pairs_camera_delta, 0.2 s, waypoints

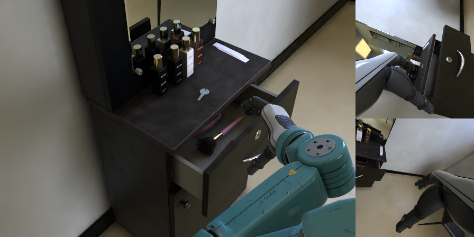R 483 -150 662, 2 72 69, -10 -68 72, 96, tips 15 -12 123, 21 106 124, 4 106 125. L 138 40 781, -43 35 83, 1 92 -38, 96, tips 15 12 123, 21 -106 124, 4 -106 125. Camera 1186, -2 -72 -69

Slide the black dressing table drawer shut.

R: position x=+0 y=+0 z=+0 | L: position x=+26 y=+25 z=+26 rotation rx=+6.1 ry=-4.9 rz=+5.6 thumb thumb_x=+0 thumb_y=+0 thumb_z=+0 middle middle_x=+0 middle_y=+0 middle_z=+0
